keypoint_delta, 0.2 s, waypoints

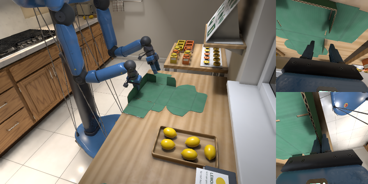R -46 684 1063, 14 94 32, -90 -1 44, 7. L 103 607 1166, 33 92 -22, 45 5 89, 50. Base. Camera 728, -3 56 83, 100 6 0

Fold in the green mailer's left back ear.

R501501501492500502504500496 L502590512502499501502500501 B500501500
